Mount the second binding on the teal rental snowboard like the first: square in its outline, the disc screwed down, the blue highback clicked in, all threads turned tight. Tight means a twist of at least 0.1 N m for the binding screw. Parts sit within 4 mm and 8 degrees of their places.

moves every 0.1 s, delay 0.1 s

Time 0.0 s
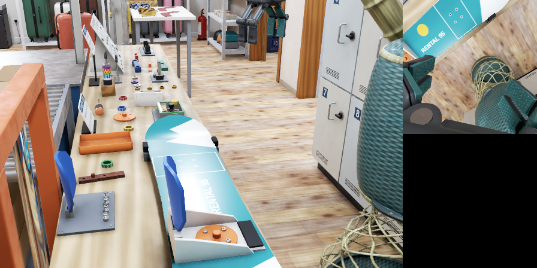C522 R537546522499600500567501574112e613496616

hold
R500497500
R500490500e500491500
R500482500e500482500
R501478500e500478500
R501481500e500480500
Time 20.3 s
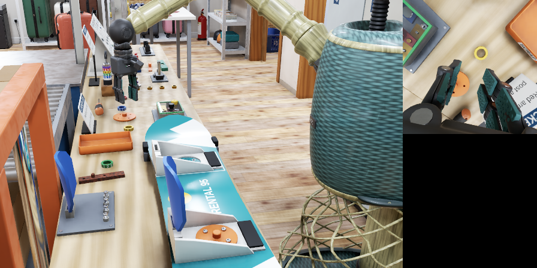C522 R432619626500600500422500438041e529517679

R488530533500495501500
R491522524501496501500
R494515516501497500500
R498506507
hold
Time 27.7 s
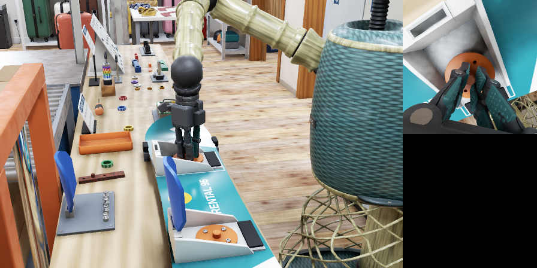C522 R490626525500600500557500582013e501532639

hold
R499502500500499500500
R499505500500498500500
R499507500500498500500
R500506500
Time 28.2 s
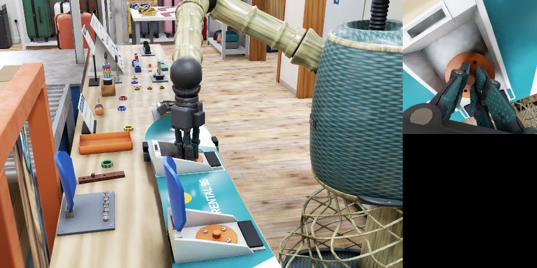C522 R490627525500600500555499583013e500533639

R500505500
hold
hold
R500500500
R500496500
hold
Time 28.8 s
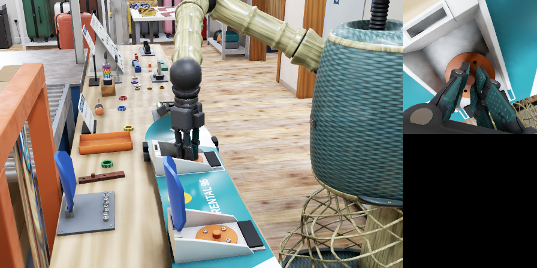C522 R490627525500600500555500584013e500533639

hold
hold
R500499500
hold
R500501499
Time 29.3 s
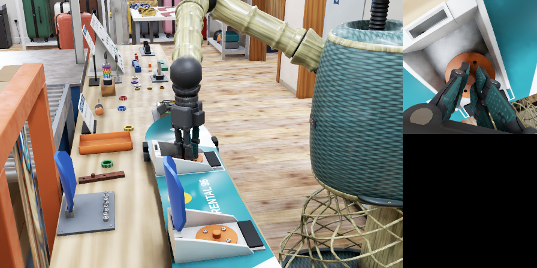C522 R490626525500600500555500584013e501533639

R500504499
R500505499500499500500
R500504500
R500503500
hold
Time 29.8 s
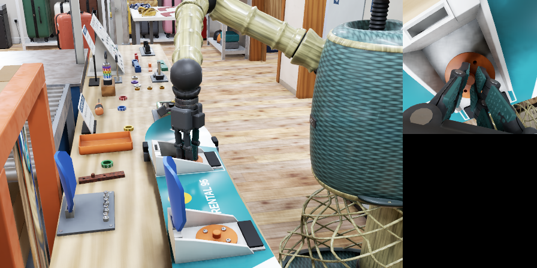C522 R490628525500600500554501584013e500534639

hold
R501501500
R501500501500500500500
hold
hold
hold
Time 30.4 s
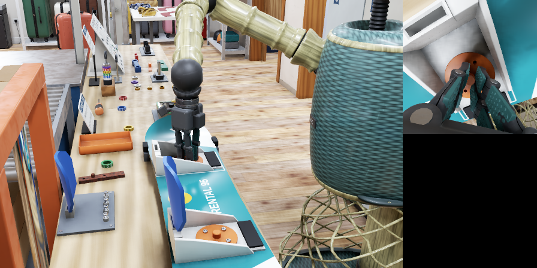C522 R490628525499600499554501584013e500534639

R501500500500500500509
hold
R500500500500500500518
hold
hold
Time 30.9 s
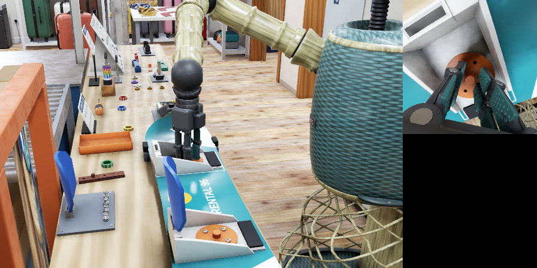C522 R490628525499600499554501584031e500534639

hold
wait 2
R500488499
R500477499500499500490
R496469497500497500500
R491467494500494500500
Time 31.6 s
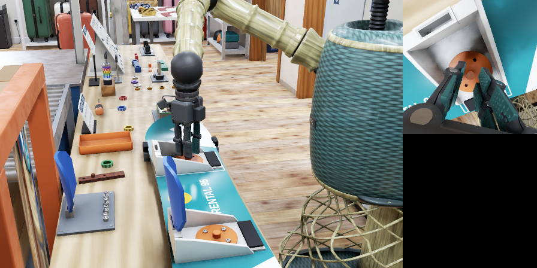C522 R489620525499600499552501585022e502530640

R480467487500490500500
R470470481500486500500
R462483475501485499500
R457495472500485500500
R455501471500485500500
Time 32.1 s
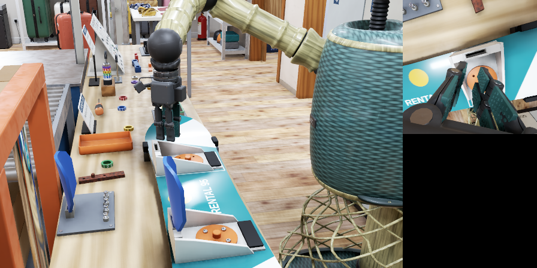C522 R475607516500600500533500594021e501530633

R455502471500485501500
R455505471500485501500
R457511472500485501500
R462524476500485501500
R469536479499485501500
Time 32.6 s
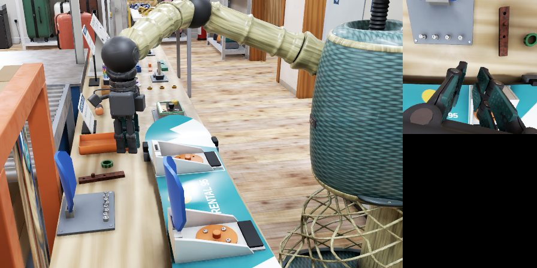C522 R450611501501600500505500600021e494541614

R474540483499486501500
R478538486500488501500
R483530489500491501500
R490520492500494501500
R495510497500497501500
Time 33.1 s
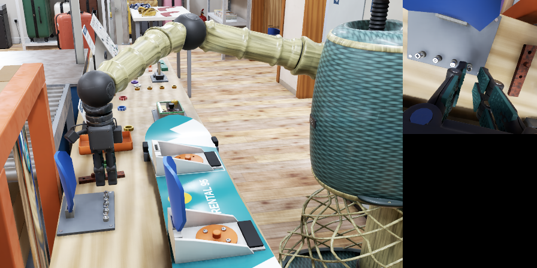C522 R438629493501600500482500598021e490557600

R499503499
hold
hold
R495504499
R490508497
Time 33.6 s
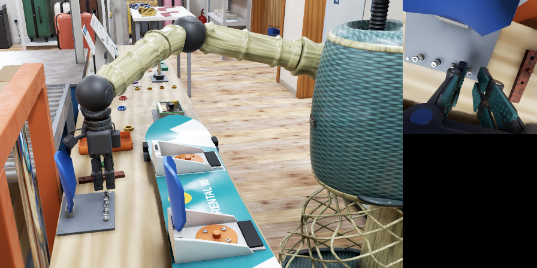C522 R436631493500600500482500598021e489558599

R490510496
R494509498
R497507500
R499506500
R500504499
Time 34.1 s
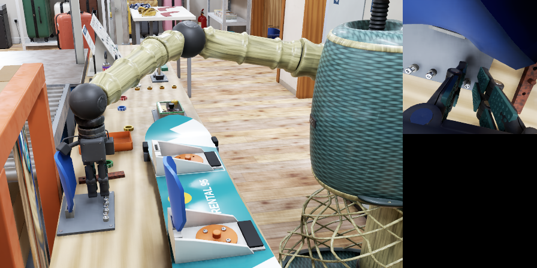C522 R433635492501600500482500598021e489561597

hold
hold
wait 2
R500499500499500501478
hold
R500500501500500500500
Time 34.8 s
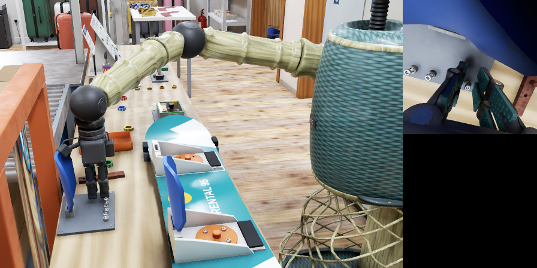C522 R433636492500600500482500598019e489562597

hold
R500500500
hold
hold
R500489500
R502478501
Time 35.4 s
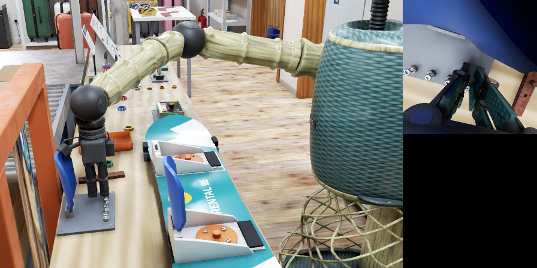C522 R433634492500600500482500598009e489561597

R507469504
R513466507
R518460511
R524456514
R531460518
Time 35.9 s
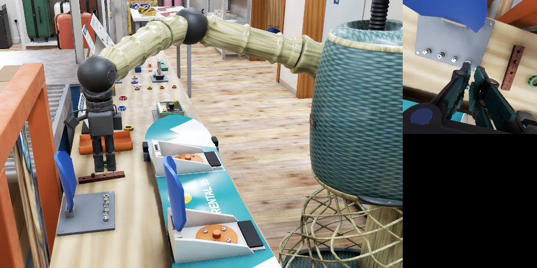C522 R440617496499600500482500598009e491552603

R538471521e508474531
R543485524e508479535
R546495527
R548500528
R548503527
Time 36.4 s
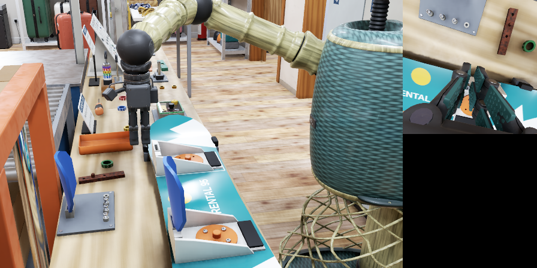C522 R465606510499600499482500598009e496538625

R544513524
R536524520
R524531514
R513532507
R506526502
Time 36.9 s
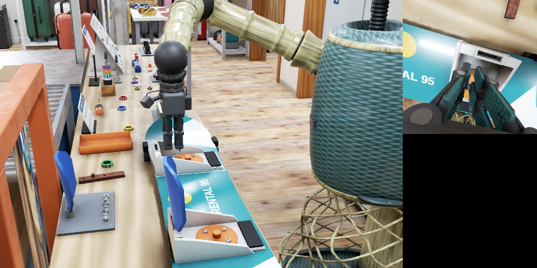C522 R481618519500600500482500598009e497540636

R502520501
R501512500
hold
hold
R500499500
hold
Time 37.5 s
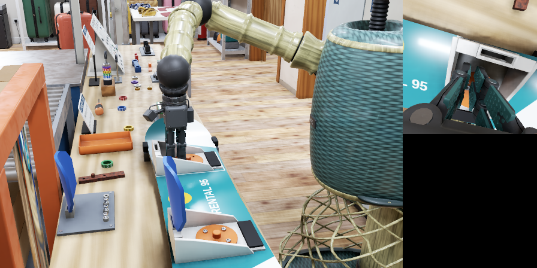C522 R482624519500600500482500598009e496542635

R500502499
R501504499
R500504499
R500504500
hold
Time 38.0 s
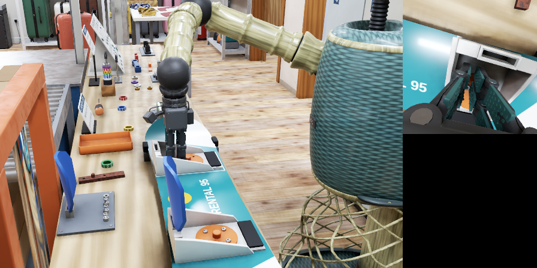C522 R482626519500600500482500598009e496543635

hold
hold
R500502500
R500505500
R500506500
R500505500
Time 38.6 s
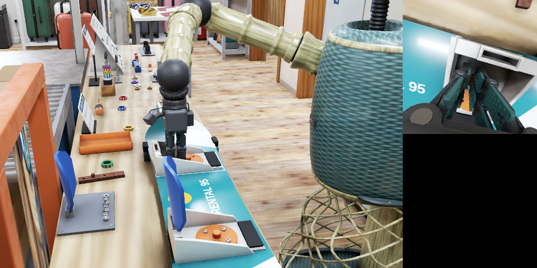C522 R482627519500600500482500598009e495544635

hold
hold
R499503500
hold
hold
R499503499
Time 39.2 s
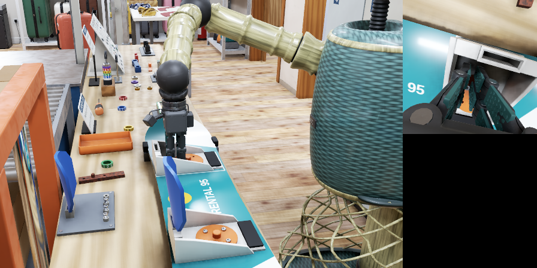C522 R482628519501600500482500598009e495544635

hold
R500503498
R501503499
hold
R502501499
R502501500500500500500
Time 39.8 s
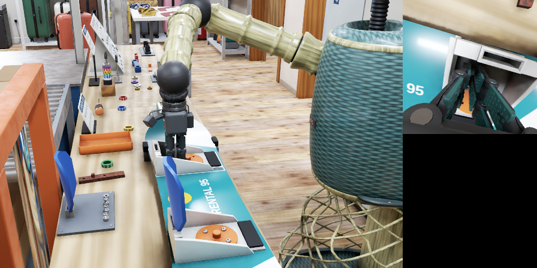C522 R482628519500600500481500598009e495544635

R501501501
hold
R500501501
R499501500
R500501500
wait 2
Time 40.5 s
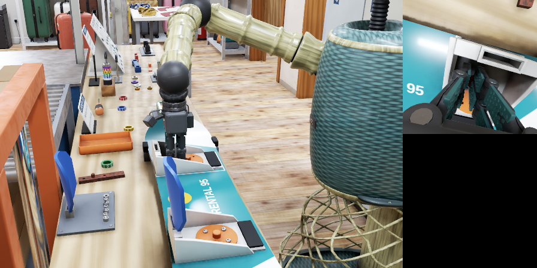C522 R482628519500600500481500598009e495544635

hold
R500500500500500500510
R500500500500500500509
hold
hold
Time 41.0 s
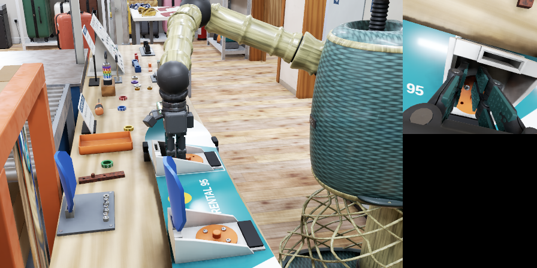C522 R482628519500600500482500598018e495544635

hold
hold
R500489500
R500478500500500500503
R500470500
R499467498
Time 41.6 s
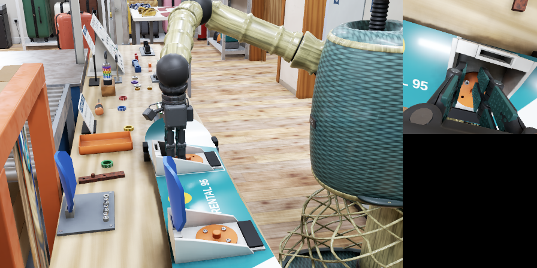C522 R482622519500600500482500598021e496542636

R491466492
R481470485
R470482476
R463495471
R459501468
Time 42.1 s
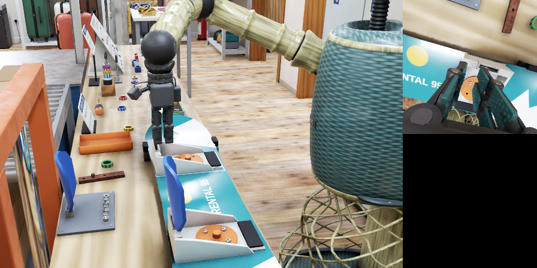C522 R469607509501600500482500598021e496538625

R459502468
R459501468
R460503469
R462512471
R465523473
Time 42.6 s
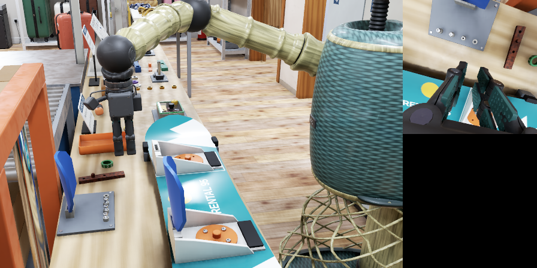C522 R447609493501600500482500598021e493545603

R472535478
R479541483
R484539488
R487533491
R492525494
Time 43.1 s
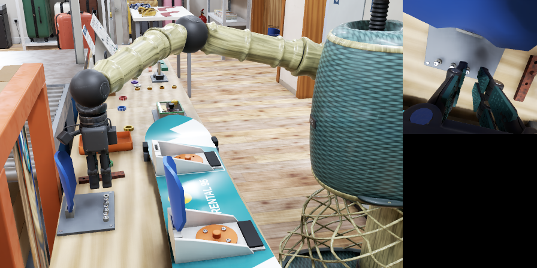C522 R436628484501600500482500598021e491559590

R497518497
R499515500
R500513500
R500507500
R501502500
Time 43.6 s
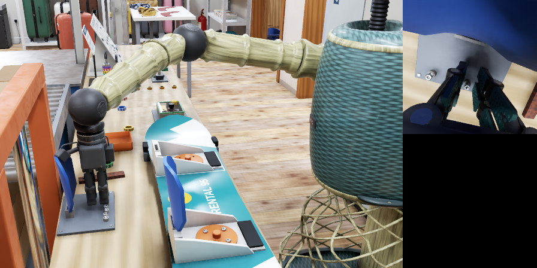C522 R435636484500600500481500598021e490563589

hold
hold
hold
R500499500500500500479
hold
hold
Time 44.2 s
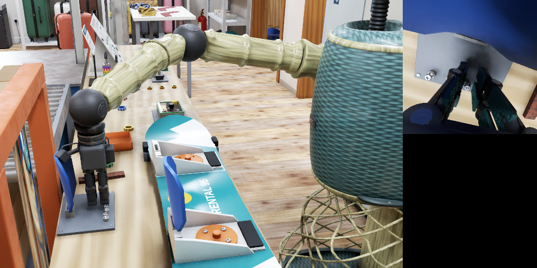C522 R435636484500600500482500598010e490563589

hold
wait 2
R501490501
R502479502
R505471505
R510469510
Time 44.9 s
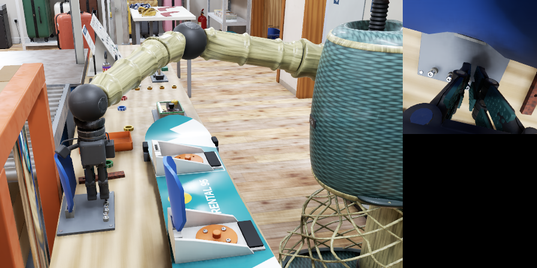C522 R435630484500600500482500598009e491558591

R515464516
R519459520
R524460524e506470531
R528467528
R532479533
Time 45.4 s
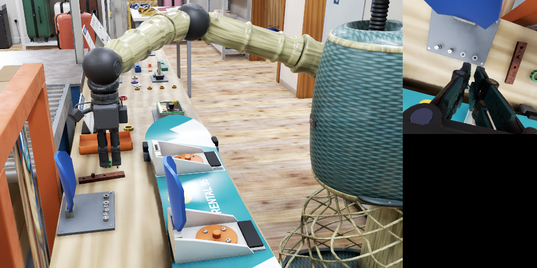C522 R446610494499600500482500598009e493544607

R535491537
R536498538
R537500538
R537501538
R536503537
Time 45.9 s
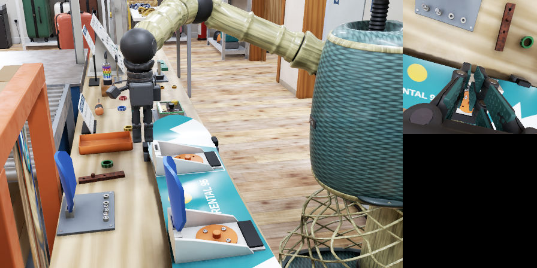C522 R465606514499600499481500598009e497537632

R532515532
R526527526
R517532517
R510529510
R505524504
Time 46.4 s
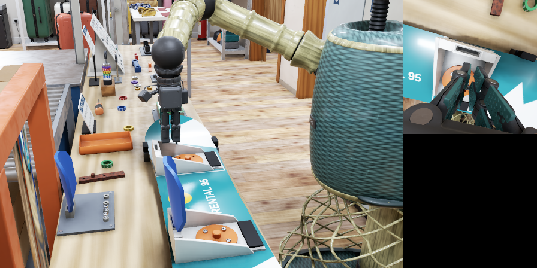C522 R478616528500600499481500598009e499540644

R501518501
R500511499
hold
hold
hold
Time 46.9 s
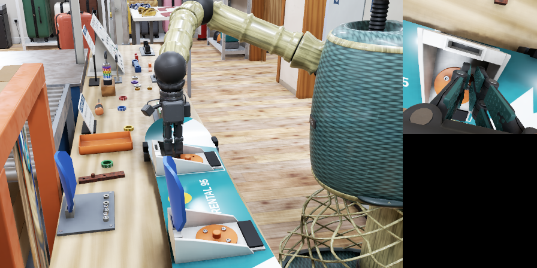C522 R480624528500600500482500598009e498543645

R500502500
R500504500
R500505500
R500504500
hold
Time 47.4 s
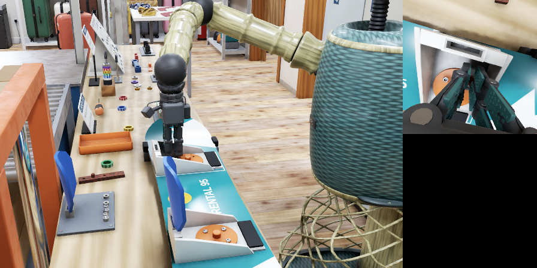C522 R479626529500600500481500598009e498544645

hold
hold
R501502500
R501505500
R500506500
R500505500
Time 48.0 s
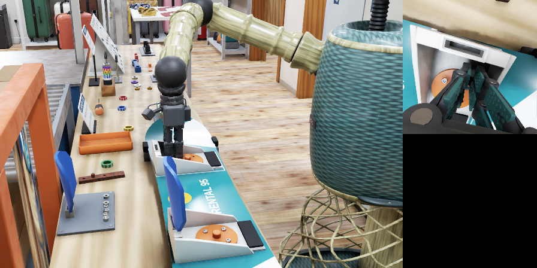C522 R480627529500600500481500598009e497545644

hold
hold
R499503500
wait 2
R499503499
hold
R500503498
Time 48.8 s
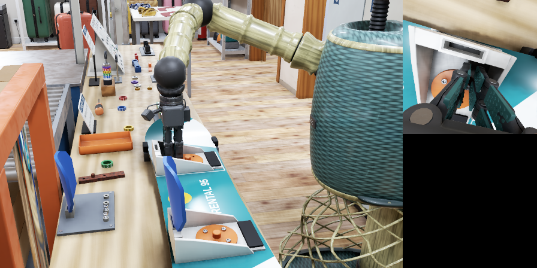C522 R479627529501600500481500598009e497545644

R501503499
hold
R501501500
R501501501
hold
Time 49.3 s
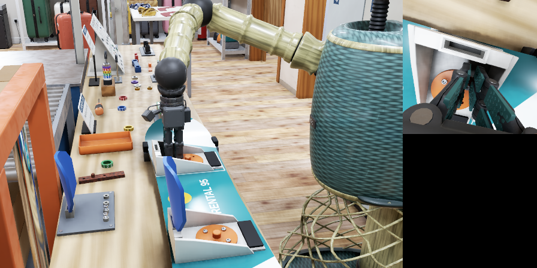C522 R480628529500600500482500598009e497545644

R500501502
R499501501
hold
hold
R500501500
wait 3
R500500500501500500510
R500499500501500500509
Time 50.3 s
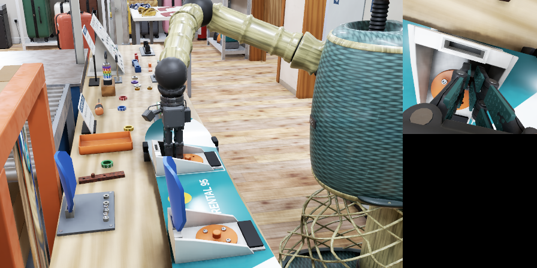C522 R480628529500600500482500598009e497545644

hold
R500500500
hold
hold
R500489500
R500477500500500500503
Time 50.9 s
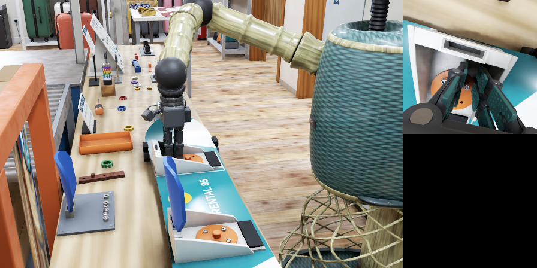C522 R480626529500600500482500598018e498544644

R500468500
R499466498
R493467488
R485472476
R478484465
